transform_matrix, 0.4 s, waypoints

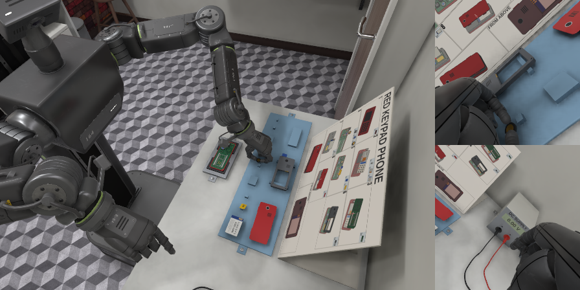R 475 -287 239, 0 0 -100, 100 0 0, 61, tips 13 -11 103, 13 89 104, 5 37 63, -9 34 56, -18 33 50. L 582 109 12, 0 0 -100, -100 0 0, 4, tips 15 -26 90, 15 -49 92, 6 -37 59, -8 -34 52, -18 -33 47. Camera 702 -399 760, -28 55 -78, 93 37 -7
right matrix: -0.001 1.000 -0.003 0.475 1.000 0.001 0.001 -0.287 0.001 -0.003 -1.000 0.239; gripper: 0.061; thumb: 0.013 -0.011 0.103; index: 0.013 0.089 0.104; middle: 0.005 0.037 0.063; ring: -0.009 0.034 0.056; little: -0.018 0.033 0.050
left matrix: 0.000 -1.000 0.000 0.582 -1.000 0.000 -0.002 0.109 0.002 0.000 -1.000 0.012; gripper: 0.004; thumb: 0.015 -0.026 0.090; index: 0.015 -0.049 0.092; middle: 0.006 -0.037 0.059; ring: -0.008 -0.034 0.052; little: -0.018 -0.033 0.047

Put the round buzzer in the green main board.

right matrix: 0.000 1.000 -0.003 0.475 1.000 0.000 0.001 -0.287 0.001 -0.003 -1.000 0.239; thumb: 0.013 -0.010 0.103; index: 0.012 0.089 0.104; middle: 0.005 0.036 0.063; little: -0.017 0.033 0.050
left matrix: -0.020 -1.000 0.001 0.516 -1.000 0.020 -0.002 0.114 0.002 -0.001 -1.000 0.037; gripper: 0.001; thumb: 0.015 -0.028 0.090; index: 0.015 -0.046 0.091; middle: 0.006 -0.037 0.058
